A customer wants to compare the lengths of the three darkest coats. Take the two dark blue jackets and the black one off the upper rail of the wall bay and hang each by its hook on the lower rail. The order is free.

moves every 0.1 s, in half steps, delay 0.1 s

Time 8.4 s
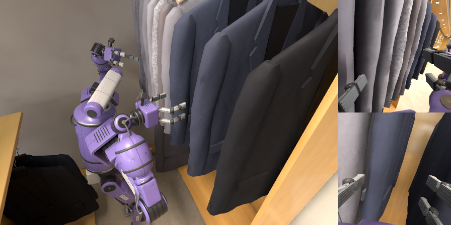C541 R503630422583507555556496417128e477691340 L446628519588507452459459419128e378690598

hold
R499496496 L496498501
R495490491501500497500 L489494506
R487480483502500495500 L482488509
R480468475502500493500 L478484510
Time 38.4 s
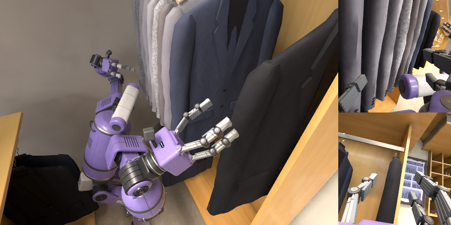C541 R526577340581450531535500406084e474690341 L437648523588507453459458419128e392710603

R570496528
R577496529
R576496527
R568496524
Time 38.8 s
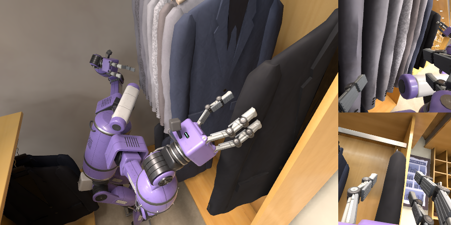C541 R542576346581450531535500406084e475689342 L437648523588507453459458419128e392710603

R552498519
R537498514
R525498510
R517500506501500502460
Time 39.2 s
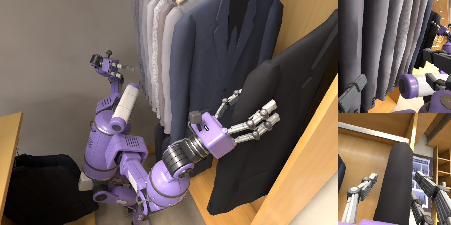C541 R553576350581450531535500406084e477686344 L437648523588507453459458419128e392710603

R517500506500500500460
R515500505500500500460
R510500503
R503500501502500499460
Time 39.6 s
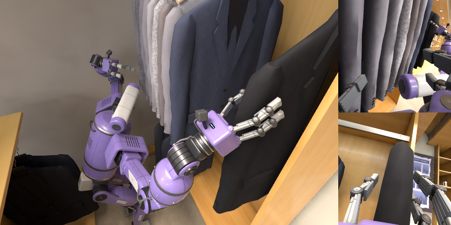C541 R556576351581450531535500407071e478685345 L437648523588507453459458419128e392710603

R500500500500500500460
R500500500500500500490
R500500500499498498490
R499500503499498498490
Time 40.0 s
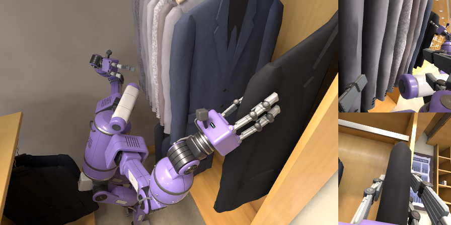C541 R556576351582451530535501406045e478685345 L437648523588507453459458419128e392710603

R499500503499498498490
R498500501497498499490
hold
hold
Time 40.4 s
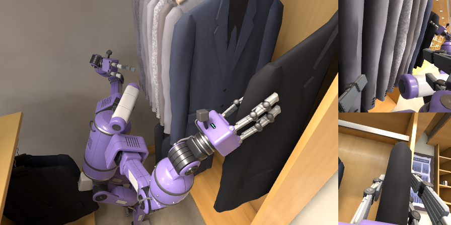C541 R556576351581450531536501407047e478685345 L437648523588507453459458419128e392710603

hold
hold
hold
R498488501499500496500
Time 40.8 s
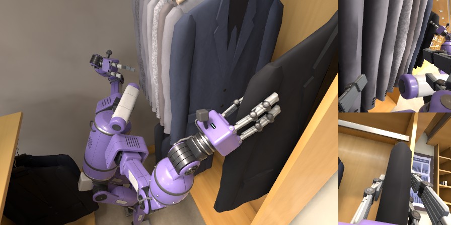C541 R556576351581450530535501406046e478685345 L437648523588507453459458419128e392710603

R498474501500500494500
R495456504503500490500
R496448508507498485500
R506450517
